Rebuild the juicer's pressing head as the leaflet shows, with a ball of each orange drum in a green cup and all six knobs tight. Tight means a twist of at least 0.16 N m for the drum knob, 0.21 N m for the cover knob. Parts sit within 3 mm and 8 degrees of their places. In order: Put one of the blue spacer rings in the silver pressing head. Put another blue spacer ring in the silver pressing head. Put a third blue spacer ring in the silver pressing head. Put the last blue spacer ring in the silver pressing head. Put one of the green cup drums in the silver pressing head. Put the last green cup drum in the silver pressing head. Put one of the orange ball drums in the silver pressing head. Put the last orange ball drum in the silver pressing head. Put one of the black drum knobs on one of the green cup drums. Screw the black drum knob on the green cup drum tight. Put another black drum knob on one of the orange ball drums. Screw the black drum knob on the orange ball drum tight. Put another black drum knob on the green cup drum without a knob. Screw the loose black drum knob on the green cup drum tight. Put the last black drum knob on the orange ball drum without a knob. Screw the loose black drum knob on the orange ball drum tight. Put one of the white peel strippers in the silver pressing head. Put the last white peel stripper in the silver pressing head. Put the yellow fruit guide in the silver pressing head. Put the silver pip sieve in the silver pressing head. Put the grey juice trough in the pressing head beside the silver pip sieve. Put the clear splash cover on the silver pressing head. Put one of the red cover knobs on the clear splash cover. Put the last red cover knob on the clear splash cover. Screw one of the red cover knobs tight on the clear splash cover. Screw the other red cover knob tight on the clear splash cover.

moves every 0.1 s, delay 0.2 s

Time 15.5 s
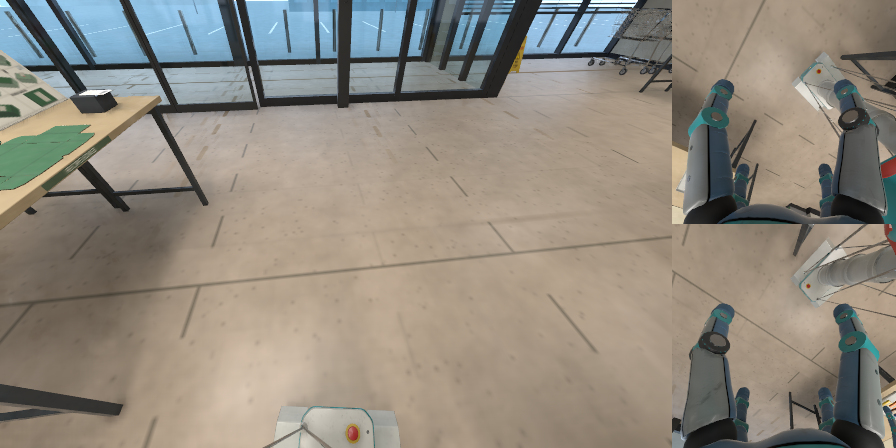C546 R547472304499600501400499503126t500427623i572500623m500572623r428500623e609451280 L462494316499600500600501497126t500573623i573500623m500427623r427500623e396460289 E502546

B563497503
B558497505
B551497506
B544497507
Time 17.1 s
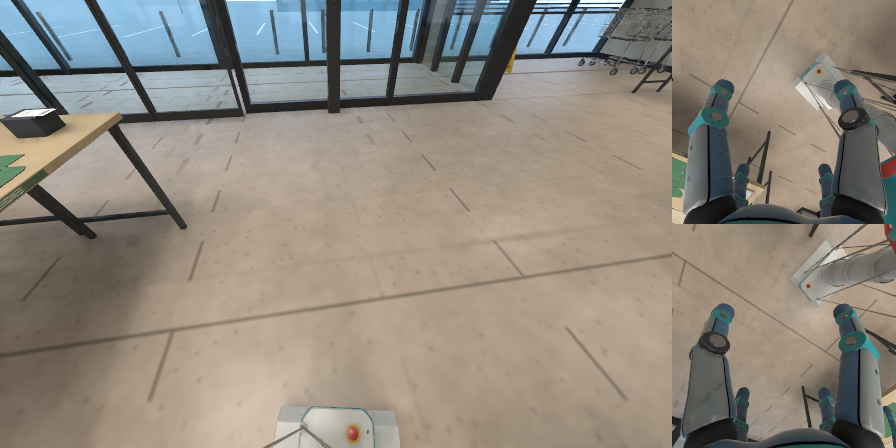C546 R547472304499600501400499503126t500427623i572500623m500572623r428500623e608451284 L462494316499600500600501497126t500573623i573500623m500427623r427500623e396460291 E502546

B517495475
B519494473
R501499501 L501499501 B521493472
B523492471
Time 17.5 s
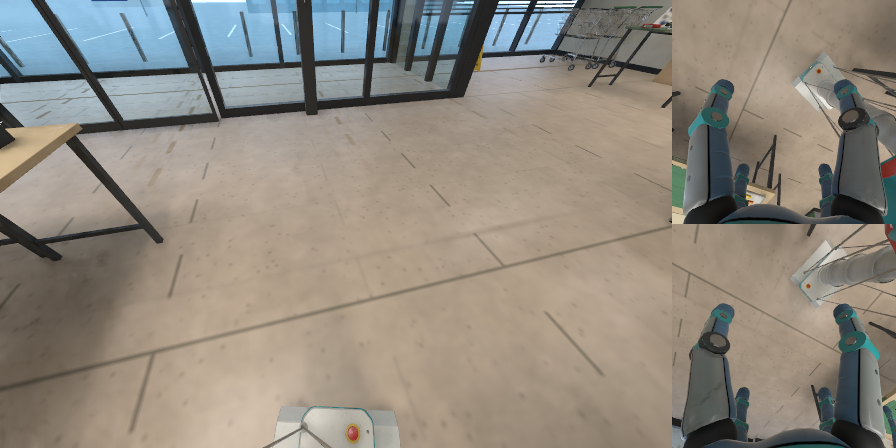C546 R547472304499600501400499503126t500427623i572500623m500572623r428500623e608451285 L462494316499600500600501497126t500573623i573500623m500427623r427500623e396460291 E502546

B526490474
B528489473
B530488469
R501499500 L501499500 B532486466
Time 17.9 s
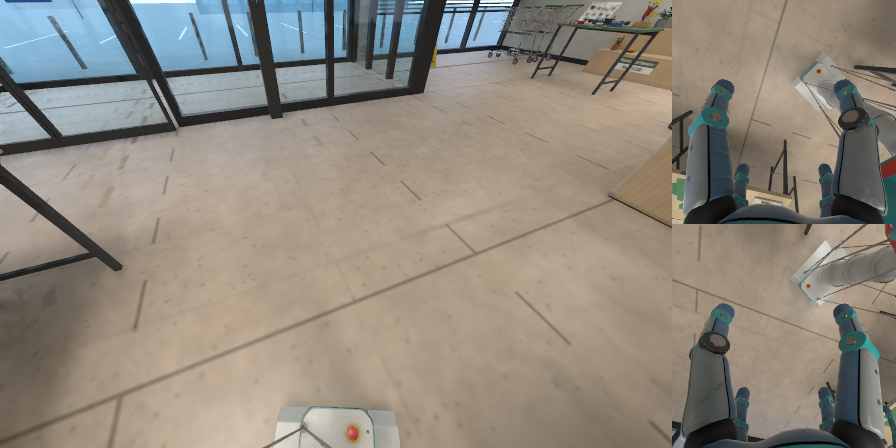C546 R547472304499600501400499503126t500427623i572500623m500572623r428500623e608451285 L462494316499600500600501497126t500573623i573500623m500427623r427500623e396460290 E502546

L501498499 B535485464
B537483461
R501499501 B539482458
B540481455
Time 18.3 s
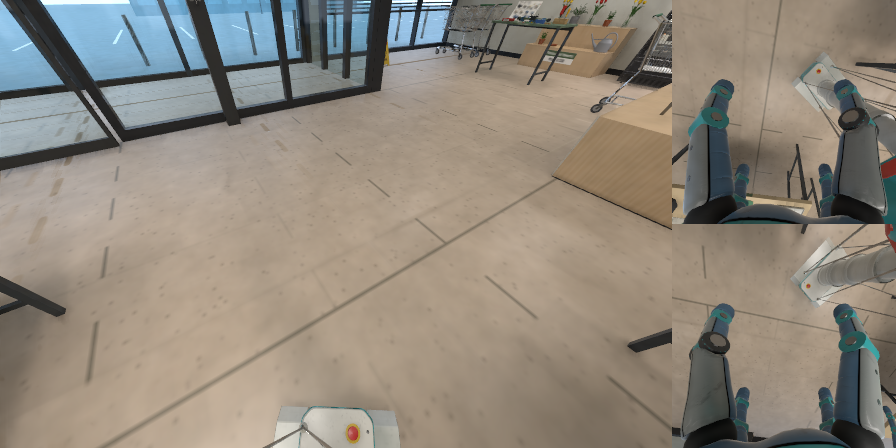C546 R548472304499600501400499503126t500427623i572500623m500572623r428500623e608451285 L462494316499600500600501497126t500573623i573500623m500427623r427500623e395460289 E502546

B541479452
B542478450
B544476448
L501499501 B545474446
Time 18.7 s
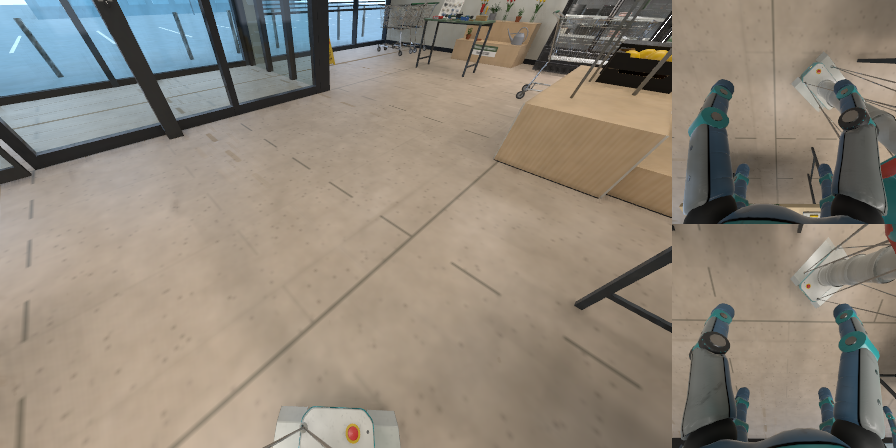C546 R548472304499600501400499503126t500427623i572500623m500572623r428500623e608451285 L462494316499600500600501497126t500573623i573500623m500427623r427500623e395460288 E502546

L501499500 B546473443
R501499500 B546471442
L501498499 B547469440
B547466439
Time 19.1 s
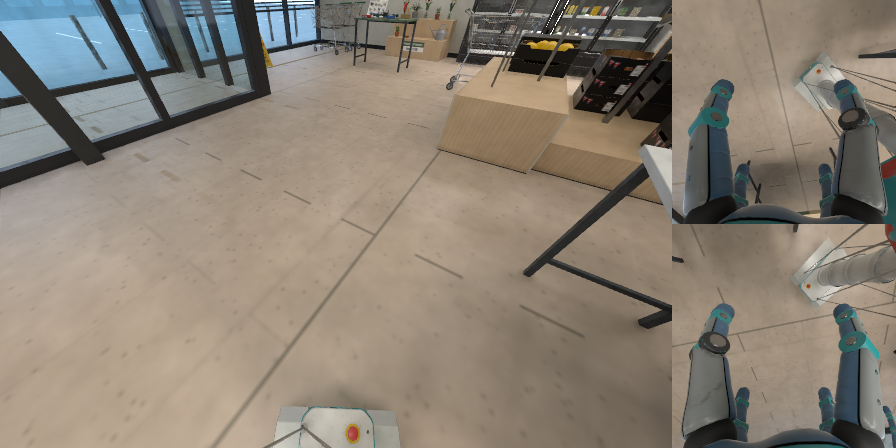C546 R548472304499600501400499503126t500427623i572500623m500572623r428500623e607451285 L462494316499600500600501497126t500573623i573500623m500427623r427500623e395460287 E502546

B547464438
B548462437
B548460435
B548457434
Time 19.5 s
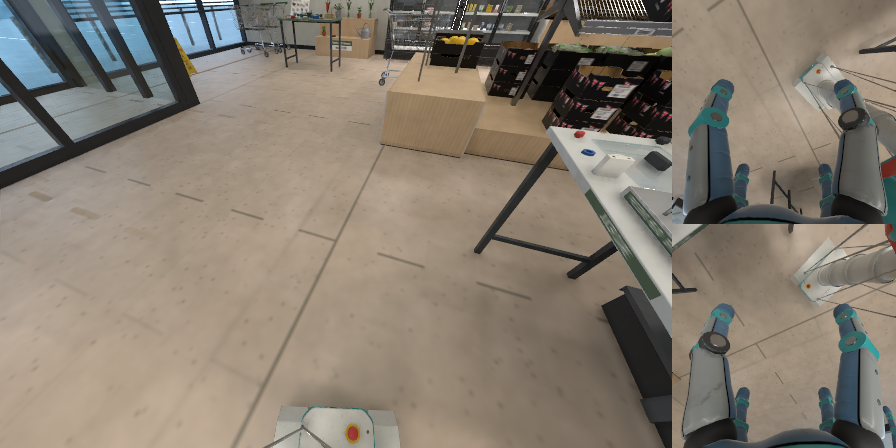C546 R548472304499600501400499503126t500427623i572500623m500572623r428500623e607451285 L463494316499600500600501497126t500573623i573500623m500427623r427500623e395460287 E502546

B548455433
R501498499 B549453434
B549450435
R501499500 L501499500 B548448433
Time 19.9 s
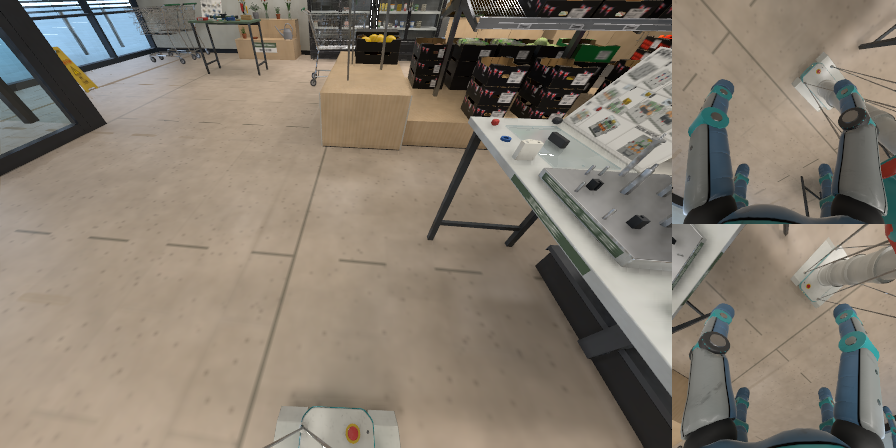C546 R548472304499600501400499503126t500427623i572500623m500572623r428500623e607451285 L463494316499600500600501497126t500573623i573500623m500427623r427500623e395460287 E502546

R502499500500501500500 B548445433
B548443435
R501498498500500500500 B549440437
B550438437
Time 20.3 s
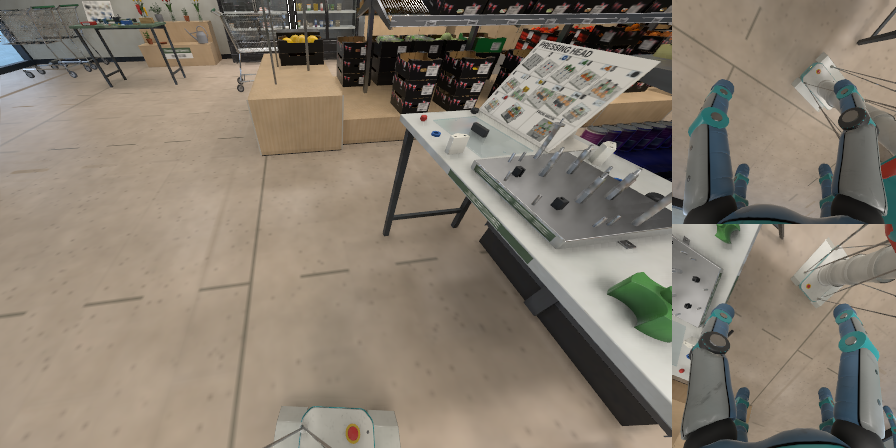C546 R548472304500600501400499504126t500427623i572500623m500572623r428500623e608451284 L463494316499600500600501497126t500573623i573500623m500427623r427500623e395460287 E502546

L501498499 B553435437
B555434438
B555432438
B554431439
